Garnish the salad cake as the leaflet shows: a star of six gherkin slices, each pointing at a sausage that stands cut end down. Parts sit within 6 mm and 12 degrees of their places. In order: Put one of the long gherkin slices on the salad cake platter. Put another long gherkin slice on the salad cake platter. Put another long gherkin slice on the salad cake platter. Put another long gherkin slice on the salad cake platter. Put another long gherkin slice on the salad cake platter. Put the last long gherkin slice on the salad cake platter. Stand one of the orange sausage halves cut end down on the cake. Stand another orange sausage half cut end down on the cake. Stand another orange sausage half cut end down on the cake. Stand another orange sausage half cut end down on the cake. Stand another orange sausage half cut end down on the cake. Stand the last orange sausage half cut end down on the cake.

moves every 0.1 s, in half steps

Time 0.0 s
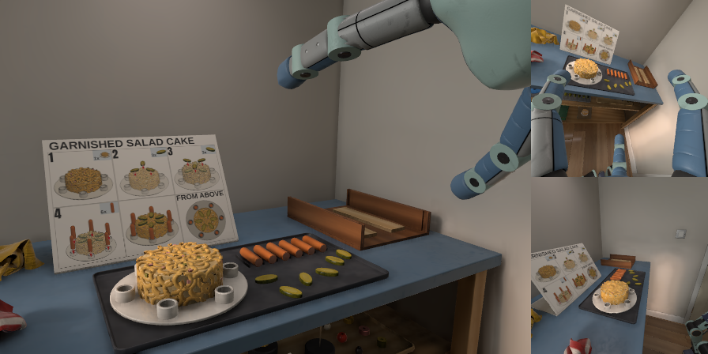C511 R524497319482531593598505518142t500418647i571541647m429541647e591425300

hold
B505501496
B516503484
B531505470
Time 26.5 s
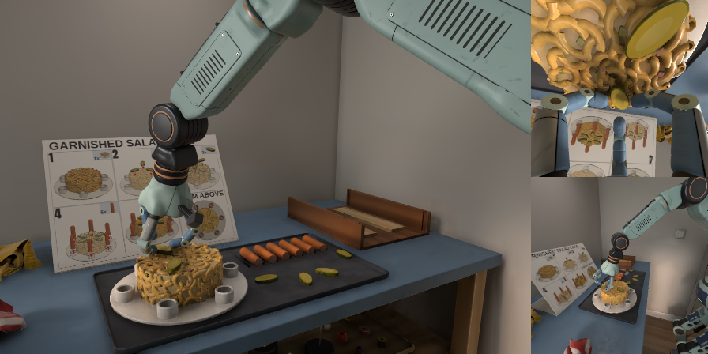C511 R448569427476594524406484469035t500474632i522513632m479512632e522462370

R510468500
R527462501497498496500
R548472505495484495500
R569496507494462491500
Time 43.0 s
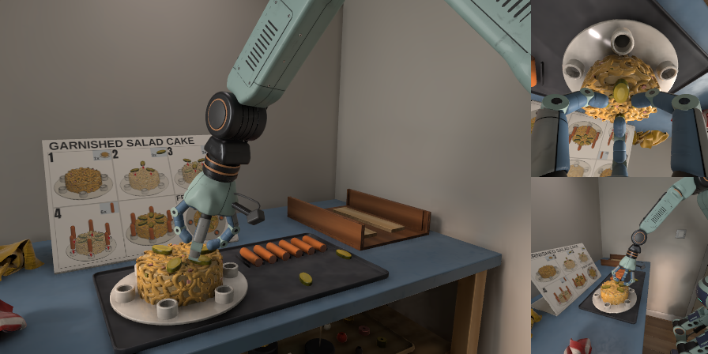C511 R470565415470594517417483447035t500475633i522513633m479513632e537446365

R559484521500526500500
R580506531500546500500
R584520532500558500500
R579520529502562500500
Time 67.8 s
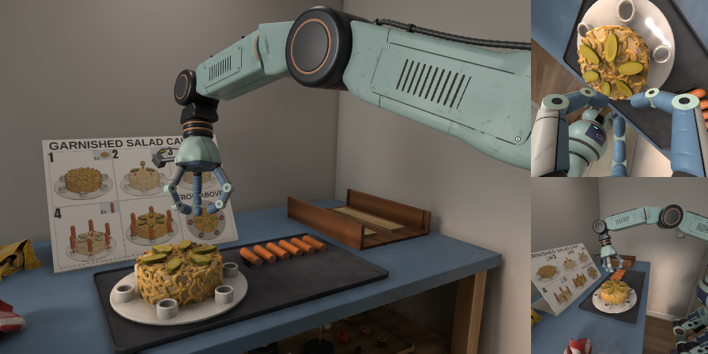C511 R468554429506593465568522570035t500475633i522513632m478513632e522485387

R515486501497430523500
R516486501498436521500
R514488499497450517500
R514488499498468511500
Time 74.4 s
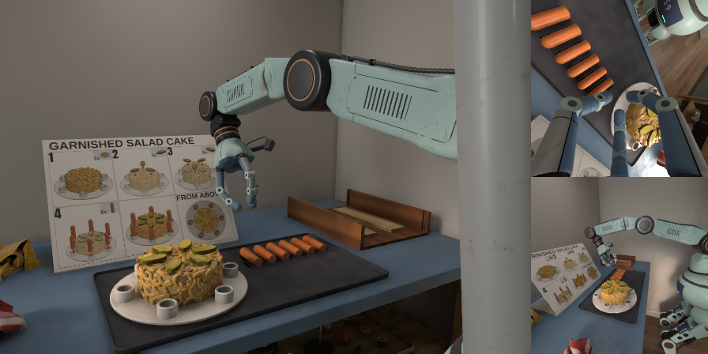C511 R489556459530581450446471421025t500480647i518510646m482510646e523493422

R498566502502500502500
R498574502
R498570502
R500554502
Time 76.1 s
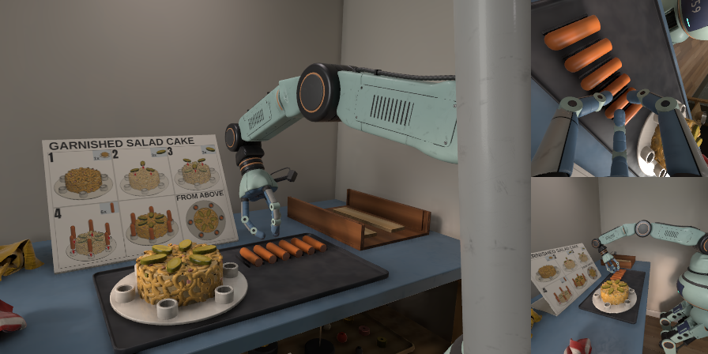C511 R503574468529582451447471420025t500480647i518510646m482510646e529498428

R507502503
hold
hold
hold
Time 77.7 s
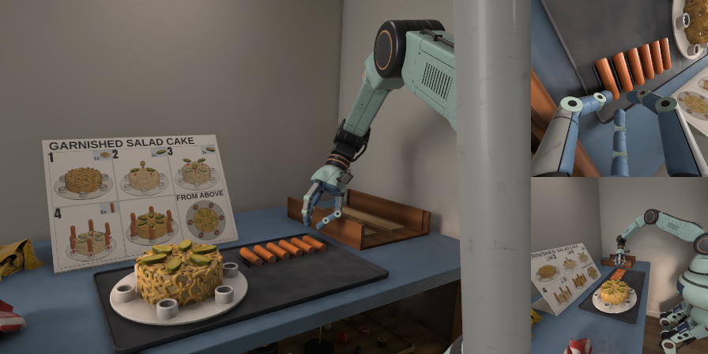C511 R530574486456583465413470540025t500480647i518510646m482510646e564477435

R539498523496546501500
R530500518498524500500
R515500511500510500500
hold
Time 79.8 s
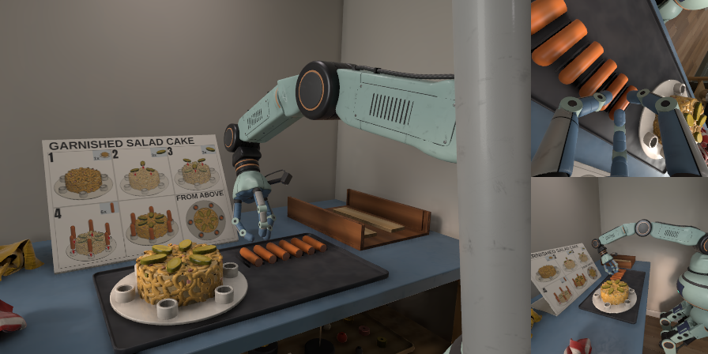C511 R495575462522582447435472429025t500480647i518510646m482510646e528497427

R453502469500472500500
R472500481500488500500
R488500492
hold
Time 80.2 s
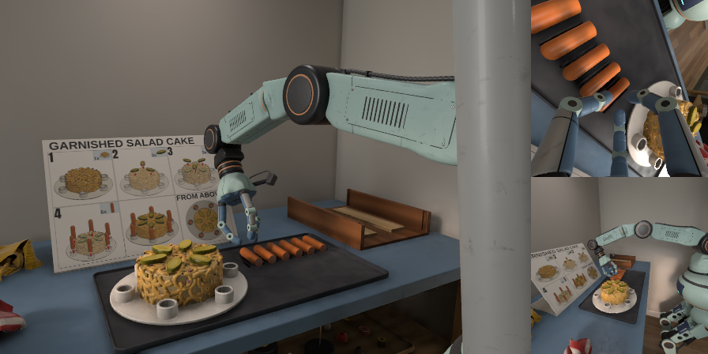C511 R489575458527582449442472424025t500480647i518510646m482510646e523499424

hold
R500500500
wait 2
R498508502500498500500
R497518505500496500500
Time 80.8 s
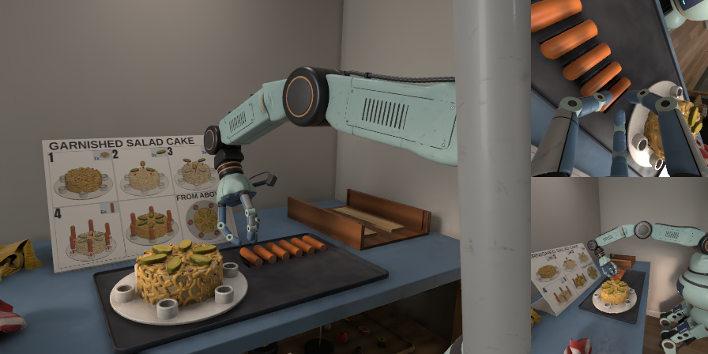C511 R489576459527582450443472423025t500480647i518510646m482510646e523500424

R497526505500494500500
R497530505502494502500
R498528502
R500520500500498500500
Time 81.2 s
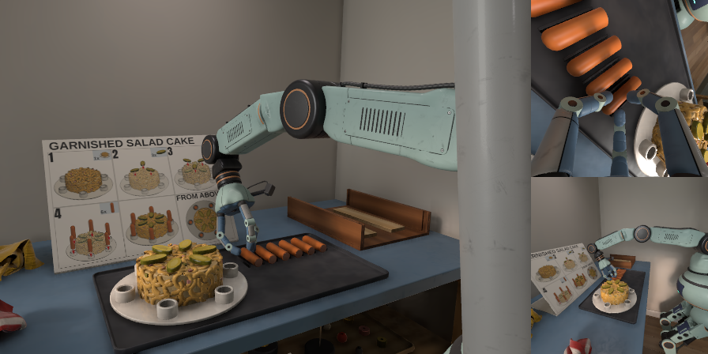C511 R489582459529582451445472421024t500481646i518510646m482510646e521505424

R500510500
hold
Rt500497501
Rt500496501
Rt500505501i505503500m504497500
Rt500508499m507495497
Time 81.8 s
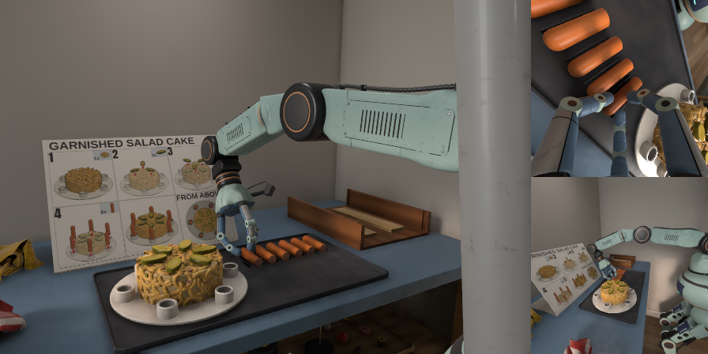C511 R489582460529582451446472421023t500482646i519510646m483510646e521506424

Rt500507500i506504501m506496498
Rm503495498
Rm502494498
Rt500504500i501501500
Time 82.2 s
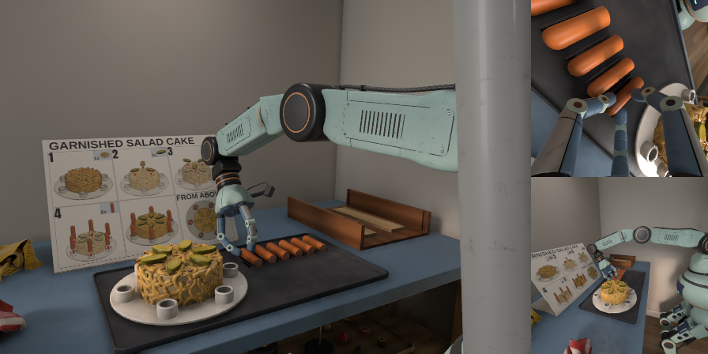C511 R489582460529582451446472421025t500486647i524514647m485511646e521506424

Rt500505500m501494499
hold
Rt500505499
hold
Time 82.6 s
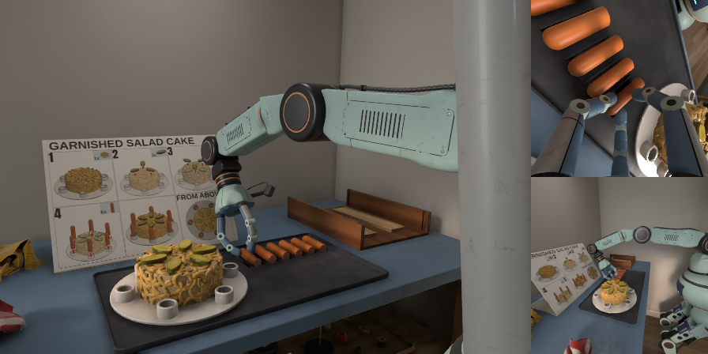C511 R489582460529582451446472421025t500487648i525514647m485512647e521506424

hold
R500494498
R497478496
R492454491502500500500
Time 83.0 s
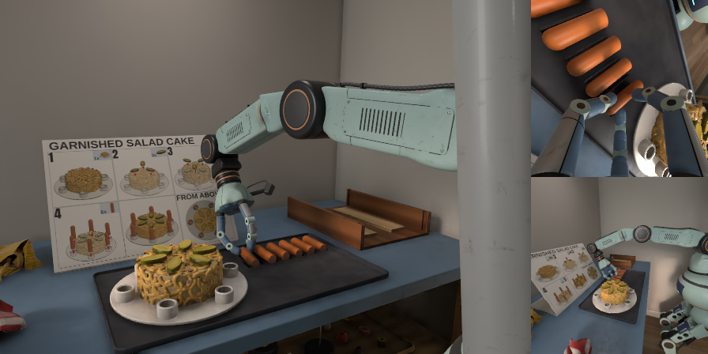C511 R488580459529582451446472421025t500487648i525514647m483511647e521504424

R487438486505500497500t500505499m504495498
R477432476514504489500t500506499
R466432464522508479500
R458436453536516468500m506495497
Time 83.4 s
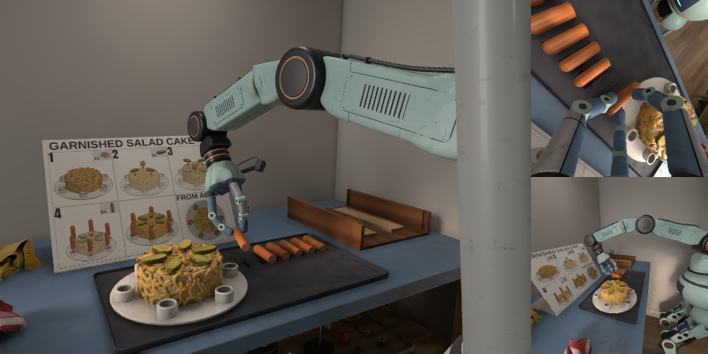C511 R484566454534585459442485420025t500487649i525514647m483511647e518491418

R452444446550522463500t500505499
R447452439558522466500
R442458434563524469500
R439464433567524478500
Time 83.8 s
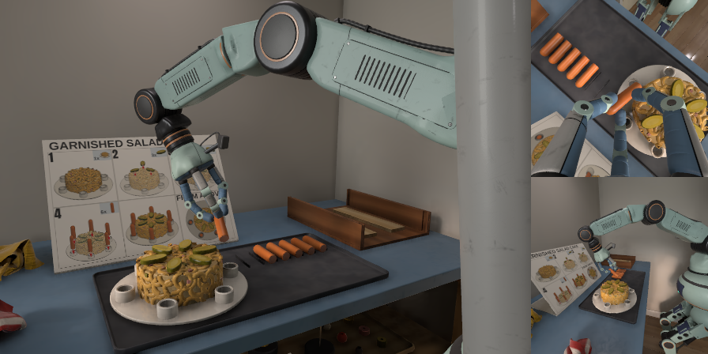C511 R473555442551585488431533436025t500488650i525514647m483511647e509479402

R439468431571522486500
R441472428572520494500
R438478427574518503500
R436482427574516512500
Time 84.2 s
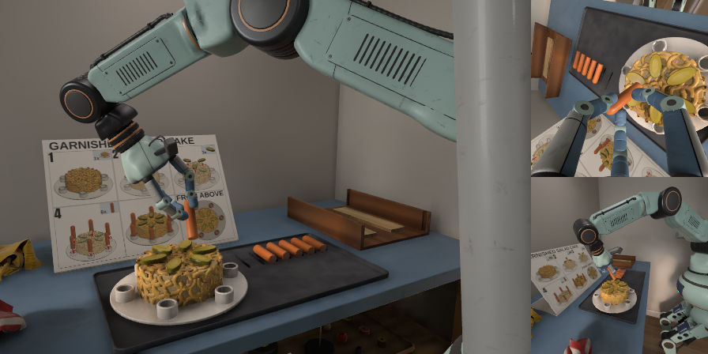C511 R459549427556579526425561475025t500488650i525514647m483511647e502473383

R438488427571514518500
R441498428566510525500
R443508430559506531500
R449524439544502526500
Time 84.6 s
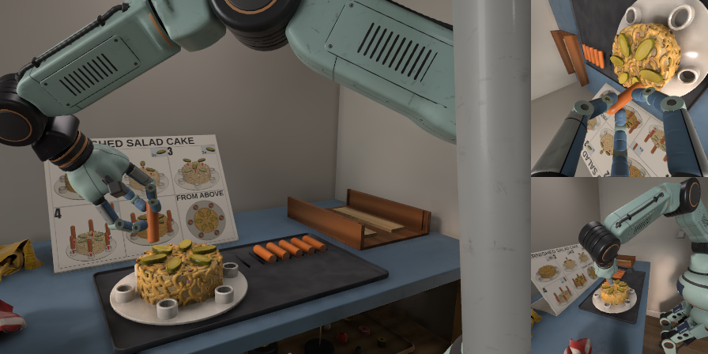C511 R446547412545567559414550510025t500488650i525514647m483511647e497473367

R457538449533500520500
R469550466518500511500
R479556478507498503500
R490548490502498500500
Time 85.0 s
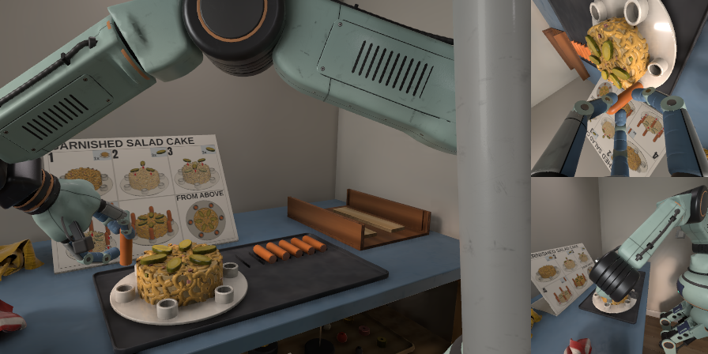C511 R438557404539560569410540517025t500488650i525514647m483512647e491482360

R497532496
R502518500
hold
R500500500
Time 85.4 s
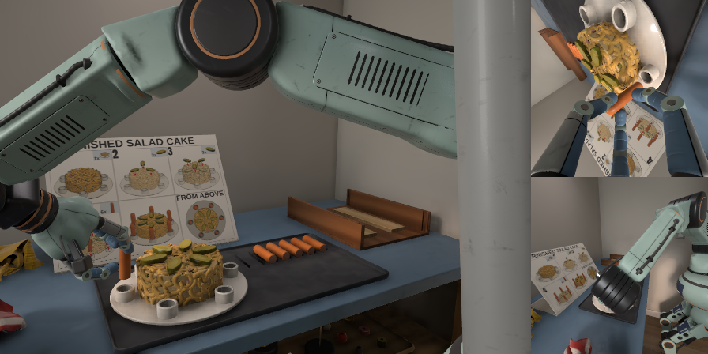C511 R438562404539560570410540516025t500488650i525514647m483512647e490485359

hold
R500500500
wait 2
R500498500498498498500
R500496498493494493500
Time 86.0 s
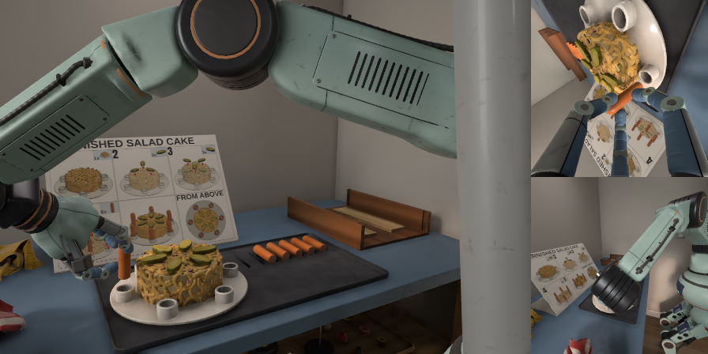C511 R437562404539560570410540516025t500488650i525514647m483512647e490485359

R499496496487486488500
R499496496483482485500
R501496496485486487500
R500496498490490492500
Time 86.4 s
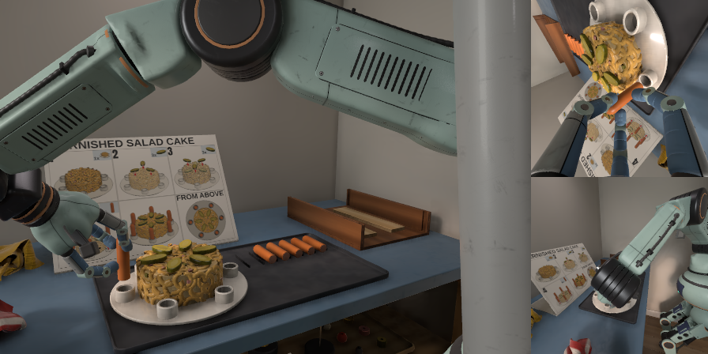C511 R438561403538564567413550501025t500488650i525514647m483512647e491482360

hold
R500498500498500498500
hold
R500500500500500500500
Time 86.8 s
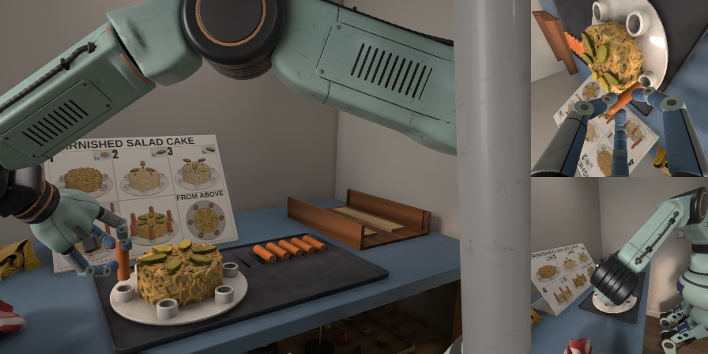C511 R437561403538565566414551498025t500488650i525514647m483512647e492482360

hold
hold
R502504498
R503508493
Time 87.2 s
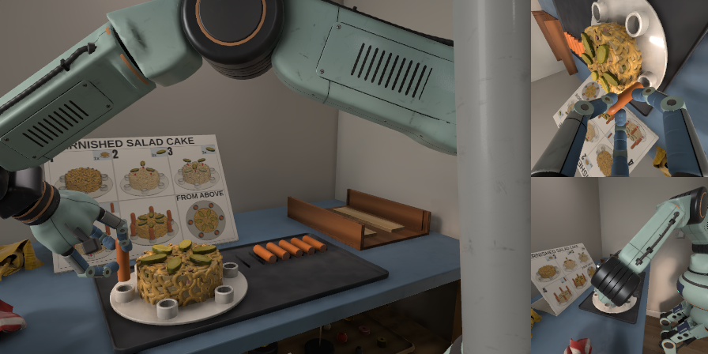C511 R438561402537565566414551498025t500488650i525514647m483512647e492482360

R502508491498498500500
R503508493
R500510500
R499512504
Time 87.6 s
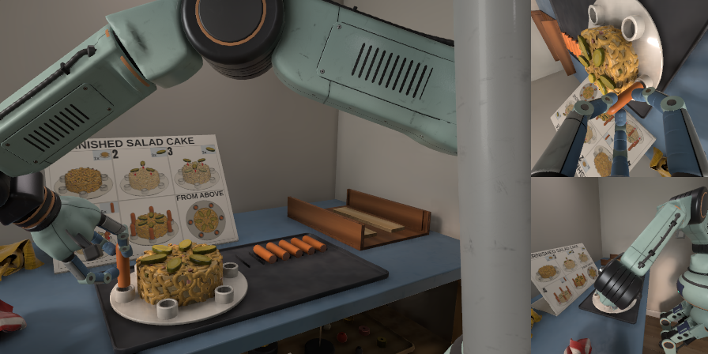C511 R438563402537565566414551497025t500488650i525514647m483512647e492482359

R498512509
R498512509
R498512509
R500510508
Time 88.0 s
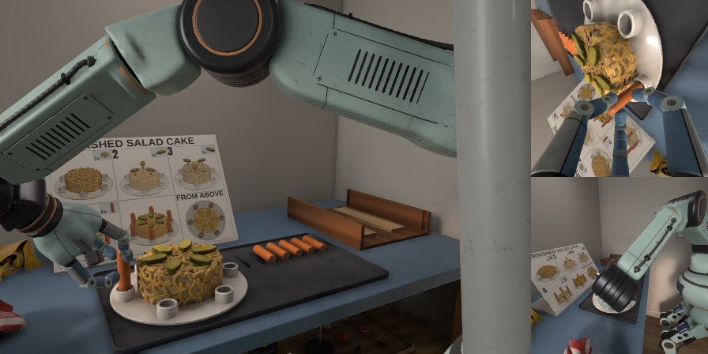C511 R437566403537565566414551497025t500488650i525514647m483512647e491484360

R501506506
hold
hold
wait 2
R499506496
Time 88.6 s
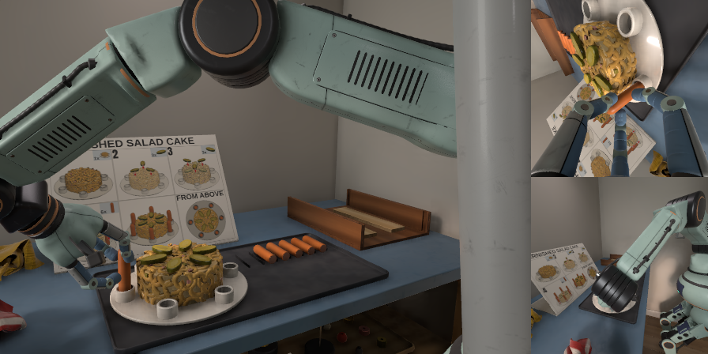C511 R437566404537565566414551497025t500488650i525514647m483512647e491484361

R501514494
R501516496
R500514498
R500510498
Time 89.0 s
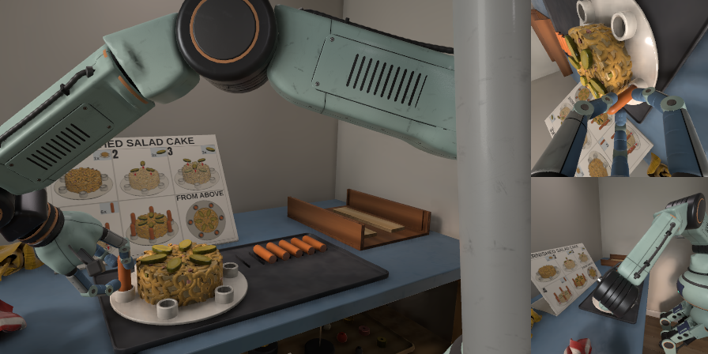C511 R437569403537565566414551497025t500488650i525514647m483512647e490486360

hold
R500500500
hold
Rt500504499m504496498
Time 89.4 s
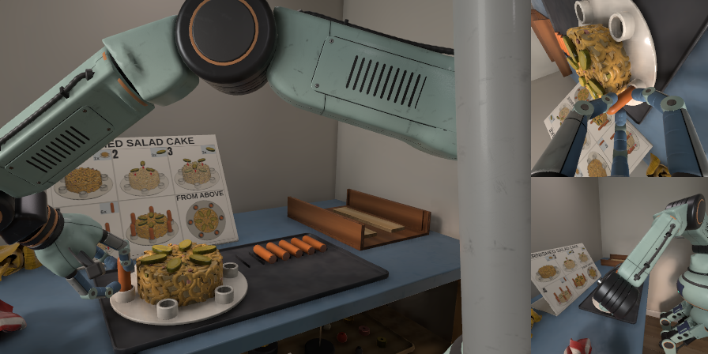C511 R437570403537565566414551497025t500488650i525514647m483512647e490486360

Rt500501500m501498500
Rt500499500i501501500m499501500
Rt500497499i503502500m497502500
Rt500495499i505503500m496502499
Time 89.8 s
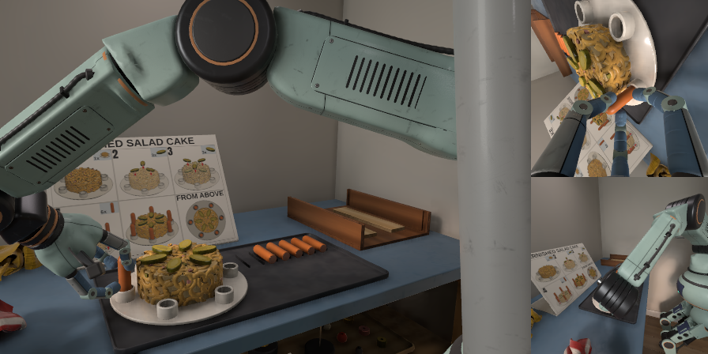C511 R437570403537565566414551497029t500486650i526516647m482513647e490486360

Rt500484498i505503500m493503499
Rt500489498i501500500m496500500
Rt500495498i496498500m500498500
Ri493496500m503497500
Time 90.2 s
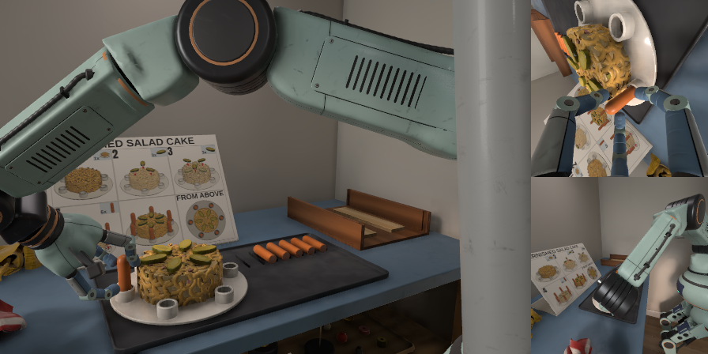C511 R437570403537565566414551497039t500475648i527516647m478513647e490486360

R497490495t500502499i492495500
R494478489t500502499
R491458484
R493444483498500500500
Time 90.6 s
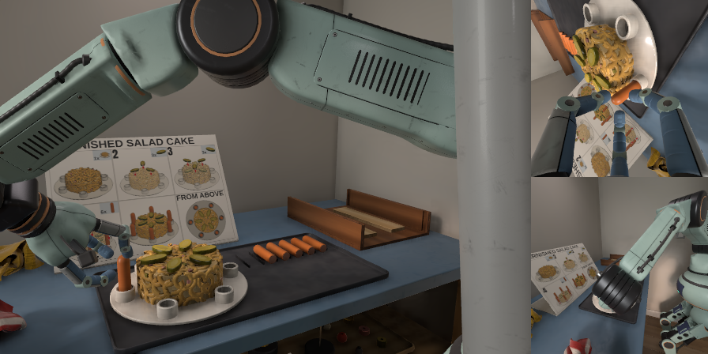C511 R436563400536566566414551497031t500477647i521512647m480512647e491484359

R508444500494498499500
R527452525487494498500
R547468550476490501500
R562484565462486502500
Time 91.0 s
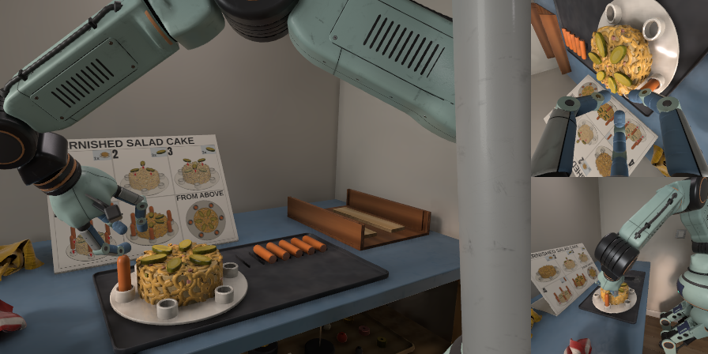C511 R443555407533574558415550485030t500477647i520512647m480512647e498470364

R568494574449482502500
R569498578443478501500
R571504580441476502500
R573506581439476500500
